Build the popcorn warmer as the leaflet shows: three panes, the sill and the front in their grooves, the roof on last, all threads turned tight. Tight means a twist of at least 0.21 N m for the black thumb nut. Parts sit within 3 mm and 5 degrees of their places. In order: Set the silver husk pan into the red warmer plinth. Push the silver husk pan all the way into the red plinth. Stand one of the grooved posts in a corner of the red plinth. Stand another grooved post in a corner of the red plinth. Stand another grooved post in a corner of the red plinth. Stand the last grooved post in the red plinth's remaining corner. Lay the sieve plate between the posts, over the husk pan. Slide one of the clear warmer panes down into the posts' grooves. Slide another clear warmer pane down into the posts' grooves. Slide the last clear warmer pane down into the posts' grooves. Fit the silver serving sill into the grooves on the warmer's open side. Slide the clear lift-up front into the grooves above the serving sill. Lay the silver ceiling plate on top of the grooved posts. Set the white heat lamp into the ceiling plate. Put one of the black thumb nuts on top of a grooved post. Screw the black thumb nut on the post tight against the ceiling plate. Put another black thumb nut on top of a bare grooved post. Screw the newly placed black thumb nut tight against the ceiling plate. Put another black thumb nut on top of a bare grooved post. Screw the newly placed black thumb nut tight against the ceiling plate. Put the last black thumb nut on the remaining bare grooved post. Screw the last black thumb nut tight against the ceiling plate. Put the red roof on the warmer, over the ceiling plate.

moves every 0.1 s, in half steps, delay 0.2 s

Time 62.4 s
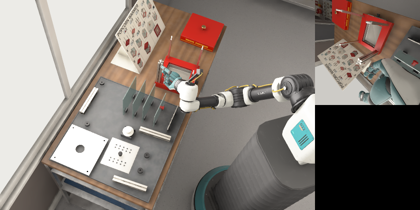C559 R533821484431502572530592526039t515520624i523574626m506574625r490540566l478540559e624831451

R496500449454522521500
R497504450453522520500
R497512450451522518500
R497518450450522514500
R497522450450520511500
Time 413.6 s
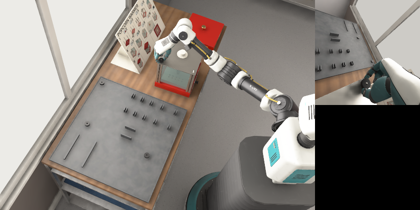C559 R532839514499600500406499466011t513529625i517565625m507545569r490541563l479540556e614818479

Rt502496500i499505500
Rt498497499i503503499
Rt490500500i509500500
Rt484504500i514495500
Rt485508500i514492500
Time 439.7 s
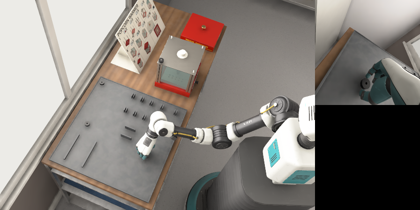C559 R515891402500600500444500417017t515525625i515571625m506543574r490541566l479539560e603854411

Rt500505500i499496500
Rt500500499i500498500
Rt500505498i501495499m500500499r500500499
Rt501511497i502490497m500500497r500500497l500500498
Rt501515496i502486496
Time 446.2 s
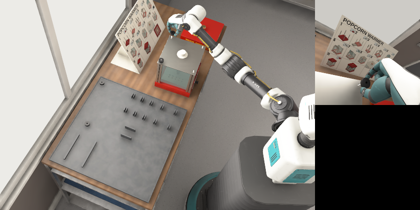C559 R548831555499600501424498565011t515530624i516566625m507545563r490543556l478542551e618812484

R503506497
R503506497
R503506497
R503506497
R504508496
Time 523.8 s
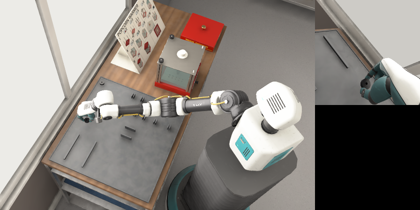C559 R438879444500600500400500503011t515528624i515564625m507545563r490542556l478542551e542842444

R545424457500454500500
R552414451500448500500
R554412449500446500500
R552410448499444501500
R552410448499444501500
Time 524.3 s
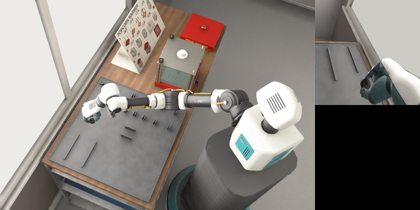C559 R449861433499600500407499464011t515528624i515564625m507545563r490543556l478542551e546839455

R554408446499444499500
R555410448499444499500
R552410448499444499500
R552410451500446500500
R551410449499446501500
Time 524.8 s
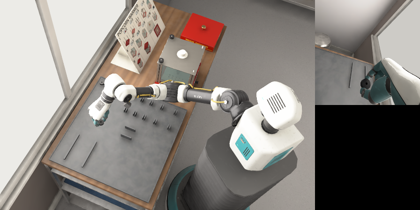C559 R462839420498600500436499423011t515528624i515564625m507545563r490543556l478542551e542831459

R548416452499450501500
R542428457499456499500
R532446470499468499500
R520464481499480499500
R512480492500490500500
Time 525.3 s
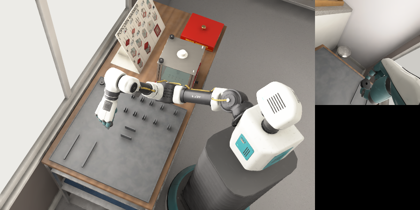C559 R473821409498600499471498404011t515528624i515564625m507545563r490543556l478542551e534825452

hold
hold
R503496497
hold
B498500497
B492501488
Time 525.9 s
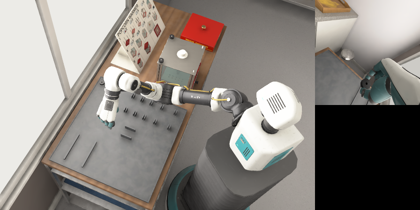C559 R474819408498600499475498403011t515528624i515564625m507545563r490543556l478542551e533824450

B484502475
B476503463
B469504451
B462506441
Rt502516496 B458507434
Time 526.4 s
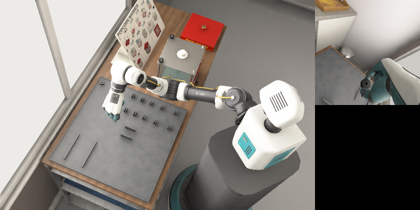C559 R484819424498600499467498406011t515528624i515564625m507545563r490543556l478542551e551824465

B455507429
B454507426
B453508426
B454508427
B457507432
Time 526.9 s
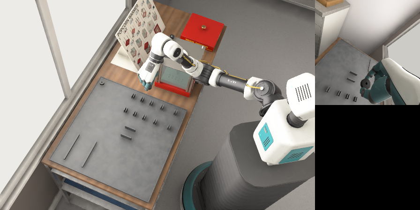C559 R523819466498600499443498418011t516529624i515564625m507545563r490543556l478542551e599824487

B460506437
B466505446
B473504456
B481503469
B489502483
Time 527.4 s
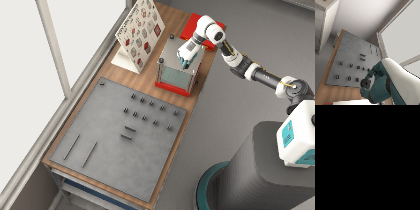C559 R567818493497600500426498433011t516529624i515564625m507545563r490543556l478542551e642824496

hold
hold
hold
hold
hold
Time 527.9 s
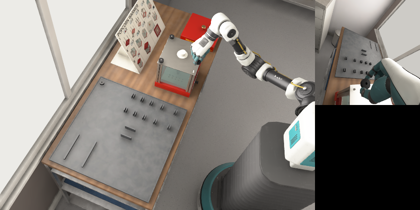C559 R575819497498600500423498436011t516529624i515564625m507545563r490543556l478542551e648824496

hold
hold
hold
R499506499
R499516499
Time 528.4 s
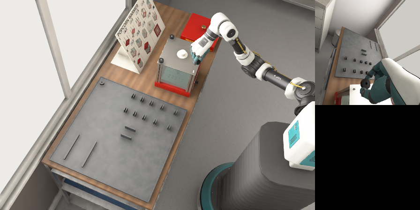C559 R575819497498600500423498436011t516529624i515564625m507545563r490543556l478542551e648824496

R499530499500500497500
R497540500
R497542500
R499536499501500499500
R500524497
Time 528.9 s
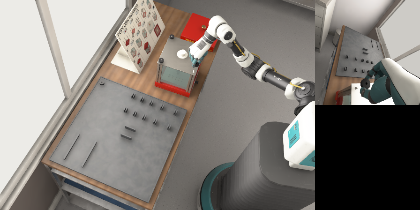C559 R574826498499600500423499437011t516529624i515564625m507545563r490543556l478542551e650828495

R500512497
hold
R503498497
hold
hold
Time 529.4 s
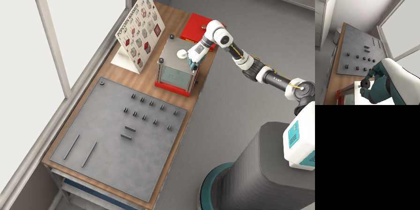C559 R574832498500600500423500436011t516529624i515564625m507545563r490543556l478542551e651830495

hold
R502498496
R501502499
R501504499
R501506499
R503506497
R503506497
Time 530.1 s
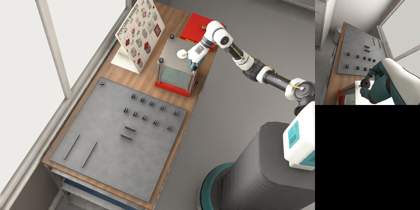C559 R574833498500600500423500436011t516529624i515564625m507545563r490543556l478542551e652830495

R501506499
R500506497
R500508497t500515496
R503508497
R503508497
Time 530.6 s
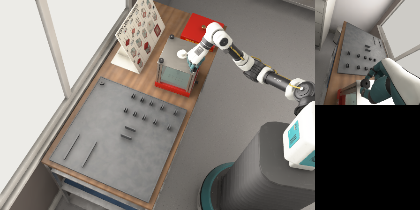C559 R574836498500600500423500436011t516529624i515564625m507545563r490543556l478542551e653832494

R503506497
R500504497
R500504497
R500504497
R501496499
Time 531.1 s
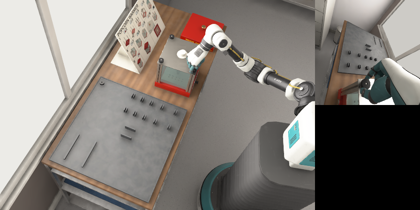C559 R574838498500600500423500436011t515529624i515564625m507545563r490543556l478542551e654832494

hold
hold
hold
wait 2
Rt501510498i502490498
Rt500502499i500498499m500500501r500500501l500500501
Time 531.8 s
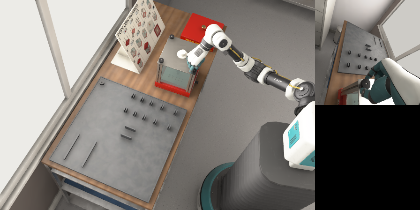C559 R574838498500600500423500436012t515528624i515565626m507545563r490543556l478542551e654832494

Rt500495500i500505500m500500502r500499502l500499502
Rt497496500i502504500m500500503r500499503
Rt492498500i508502500m500500503l501499502
R502496496t486503500i513497500m500500503r500500502l501500502
Rt486507500i514493500
Rt491508500i508492500r500500501
Rt500509500i501491499m500500501r500500501l500500501
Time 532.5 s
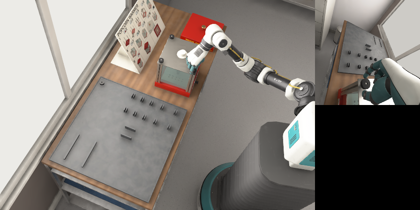C559 R574838498500600500423500436013t502527625i528565626m507544567r490542560l479541554e654832494

Rt506510499i495490498
Rt508510499i494490497m500500501r500500501
Rt509506500i495493498
Rm500500501
Rt510505499i495494497l500500501
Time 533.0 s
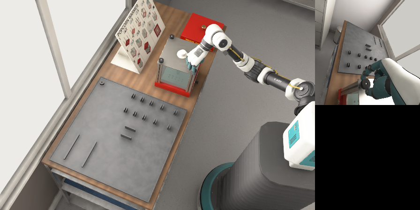C559 R574838498500600500423500436002t501534624i528558625m507544569r490542561l478541555e654832494

Rt510506498i494494497r500500501
Rt511506498i493494497
Rt511507498i493493497
Rt511509497i494492497
Rt510510497
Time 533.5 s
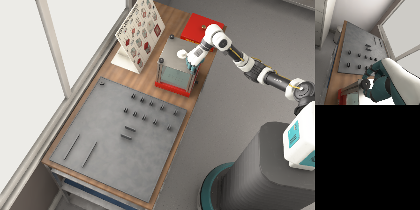C559 R574838498500600500423500436009t507529625i521563626m507544569r490542562l478541556e654832494

Rt509511497i498491497
Rt504499500i498502500m500500501
Rt502497500i498505500
Rt500496500i500504500
Rt494498500i505502500
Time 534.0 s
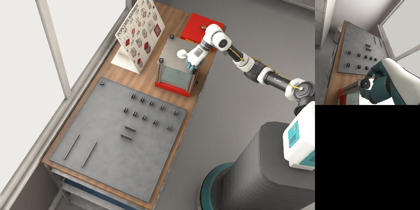C559 R574838498500600500423500436014t515526625i515566626m507544570r490542562l478541556e654832494

Rt488502500i511498500
Rt485506500i514494500
Rt489508500i511492500
Rt496509499i504492499
Rt504510499i497491498
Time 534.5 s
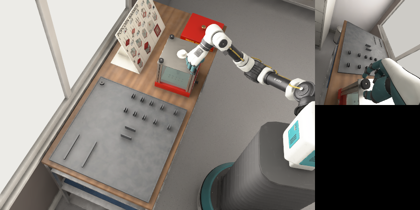C559 R574838498500600500423500436010t500529625i530563626m507544570r490542562l478541556e654832494

Rt508511499i494490498
Rt509506500i495493498
Rt509506500
Rt510506499i496494497
Rt510506498i494494497
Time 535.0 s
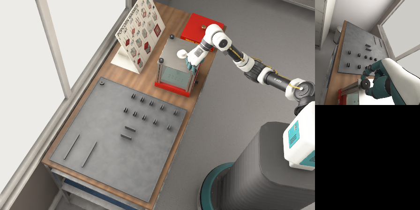C559 R574838498500600500423500436003t501534625i528559626m507544570r490542562l478541556e654832494

Rt511506498i493494497
Rt512507498i493493497
Rt512508498i494492497
Rt511510497i495491497
Rt510511497
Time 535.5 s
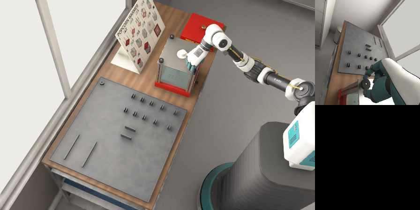C559 R574838498500600500423500436011t508529625i520563626m507544570r490542562l478541556e654832494

Rt505501500i497501500
Rt503498500i499503500
Rt502497500i499504500
Rt498498500i503503500
Rt491501500i509500500
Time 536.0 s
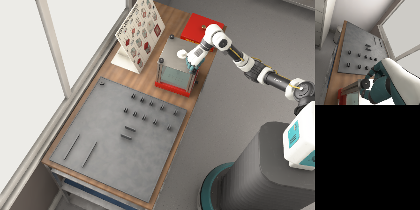C559 R574838498500600500423500436016t514525625i515567626m507544570r490542562l478541556e654832494

Rt486505500i514496500
Rt486507500i513493500
Rt493508499i507492499
Rt501509499i499491499
Rt508511499i495490498
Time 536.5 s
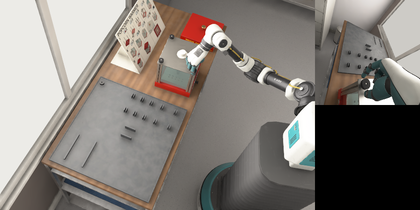C559 R574838498500600500423500436008t499530625i531562626m507544570r490542562l478541556e654832494

Rt508510499i494490498
Rt509507500i495493498
Rt509506499
Rt511506499i495493497
Rt511506498i494494497
Rt512507498i493493497
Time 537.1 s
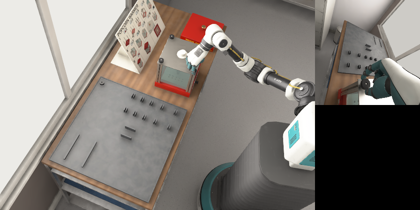C559 R574838498500600500423500436005t502533625i527560626m507544570r490542562l478541556e654832494

Rt512508498i493493497
Rt512509498i494492497
Rt511511497i496491497
hold
Rt504499499i499501499
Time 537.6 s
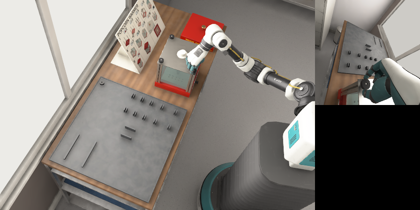C559 R574838498500600500423500436012t510528625i517565626m507544570r490542562l478541556e654832494

Rt502496500i499504500
Rt499497500i501503500
Rt494499500i506501500
Rt487503500i512497500
R501498499t485507500i514494500
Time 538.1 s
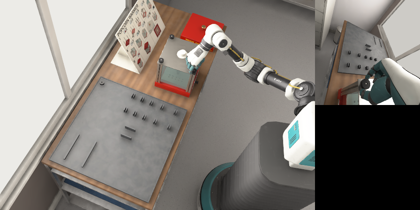C559 R574838498500600500423500436017t514524625i516568626m507544570r490542562l478541556e654832494

Rt490508500i510493500
Rt498509499i502492499
Rt505510499i496490498
Rt509511499i494489497
Rt509506500i495492498
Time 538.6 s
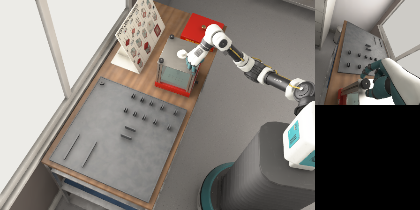C559 R574838498500600500423500436004t500533624i530560625m507544570r490542562l478541556e654832494

Rt509506500i495493498
Rt510506499i495493497
Rt510506499i494493497
Rt511507498i493493497
Rt511507498i493493497
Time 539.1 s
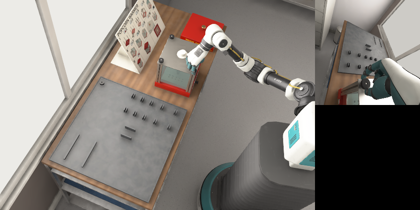C559 R574838498500600500423500436005t503532625i527561626m507544570r490542562l478541556e654832494

Rt511508497i494492497
Rt510510497i495491497
hold
Rt503499500i497501500
Rt501496500i499504500
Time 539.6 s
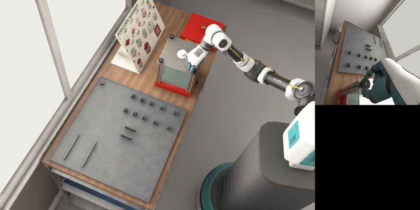C559 R574838498500600500423500436011t513528625i516564626m507544570r490542562l478541556e654832494

hold
Rt497498499i505502499
Rt490501500i510499500
Rt485505500i514495500
Rt486507500i512493500
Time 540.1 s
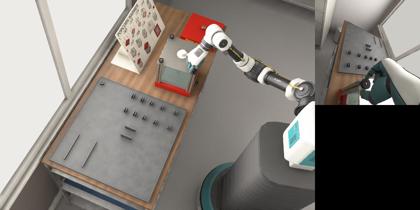C559 R574838498500600500423500436016t513525624i518568625m507545570r490542562l478541556e654832494

Rt495508499i506492499
Rt503510499i498491498
Rt508511499i494490498
Rt509507500
hold
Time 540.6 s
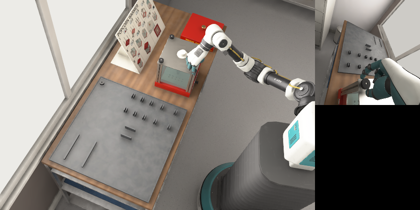C559 R574838498500600500423500436002t501534624i529558625m507545570r490542562l478541556e654832494

Rt509506500i495494498
Rt510506499
Rt511506498i494494497
Rt511506498i493493497
Rt511507498i493493497
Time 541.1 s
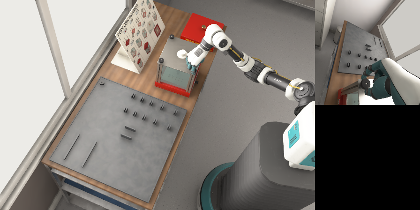C559 R574838498500600500423500436005t504532625i526561626m507545570r490542562l478541556e654832494

Rt511509497i494492497
Ri496491497
Rt505500499i497500499
Rt503498500i499503500
Rt502496500i500504500
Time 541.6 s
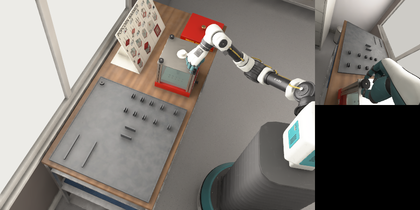C559 R574838498500600500423500436011t513528625i516564626m507545570r490542562l478541556e654832494

Rt498497500i502503500
Rt492499500i508501500
Rt486504500i512497500
Rt485507500i513493500
Rt491508500i508492500
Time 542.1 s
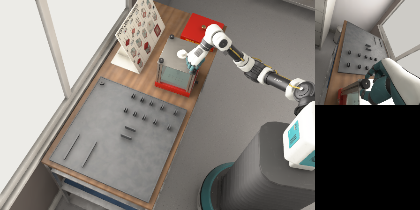C559 R574838498500600500423500436017t510525625i520568626m507545570r490542562l478541556e654832494

Rt499509500i501491499
Rt507511499i496490498
Rt509510499i494490497
Rt509506500i495493498
Rt509505499
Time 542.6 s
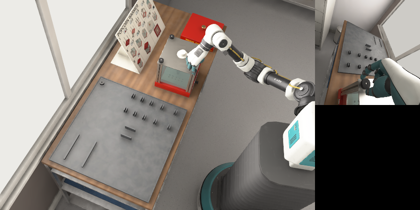C559 R574838498500600500423500436002t501535625i529559626m507545570r490542562l478541556e654832494

Rt510505499i495494497
Rt510506498i494494497
Rt511506498i493494497
Rt511507498i493493497
Rt511509498i494492497
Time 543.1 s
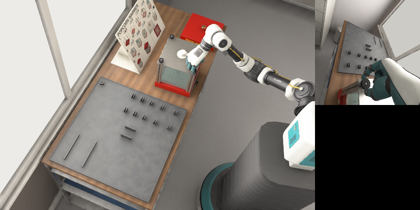C559 R574838498500600500423500436007t504531625i524562626m507545570r490542562l478541556e654832494

Rt510510497
Rt509511497i498490497
Rt504499500i498501500
Rt502496500i498504500
Ri500504500
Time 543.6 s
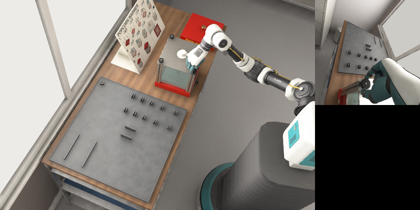C559 R574838498500600500423500436012t514528625i516565626m507545570r490542562l478541556e654832494

Rt495498499i505502499
Rt488502500i511498500
R500498497t485506500i514494500
Rt488508500i511492500
Rt496509499i504492499
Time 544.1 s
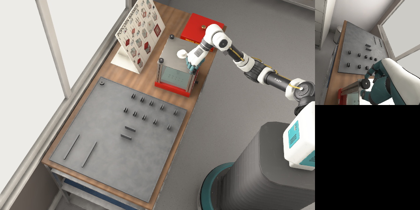C559 R574838498500600500423500436016t507525625i523567626m507545570r490542562l478541556e654832494

Rt504510499i497491498
Rt508511499i494490498
Rt510507500i495492498
Rt509506500
Rt509506499i495493497
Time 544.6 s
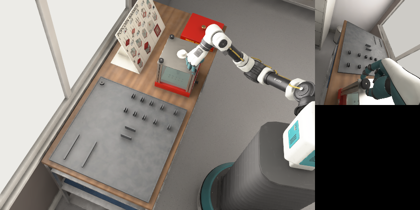C559 R574838498500600500423500436003t501534624i528559626m507545570r490542562l478541556e654833494

Rt510506499i494494497
Rt511506498i493494497
Rt512507498i493493497
Rt513508497i494492497
Ri495491497
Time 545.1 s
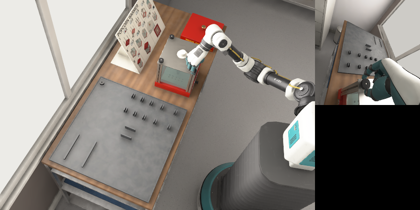C559 R574838498500600500423500436008t505530625i523562626m507545570r490542562l478541556e654833494

Rt510511497
Rt505501500i497500500
Rt504498500i499503500
Rt502497500i499504500
Rt498498500i503503500
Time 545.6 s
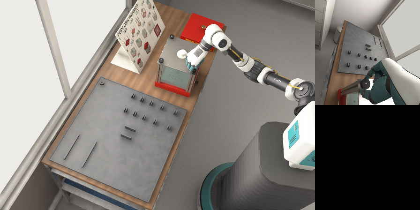C559 R574838498500600500423500436013t513527625i515565626m507545570r490542562l478541556e654832494

Rt491501500i509500500
Rt486505500i514496500
Rt486507500i513493500
Rt493508499i507492499
Rt501509499i499491498
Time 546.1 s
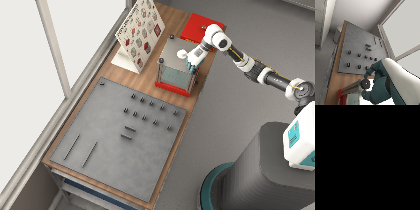C559 R574838498500600500423500436014t504527625i526566626m507545570r490542562l478541556e654833494

Rt508511499i495489498
Rt508510499i494490497
Rt509507500i495492498
Rt510506499i495493497
Rt511506499i495493497
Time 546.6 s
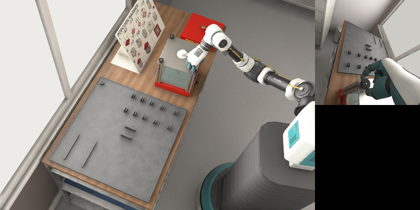C559 R574838498500600500423500436004t501534624i528559626m507545570r490542562l478541556e654833494

Rt512506498i494493497
Rt512507498i493493497
Rt512508498i493492497
Rt512509498i494491497
Ri496490497
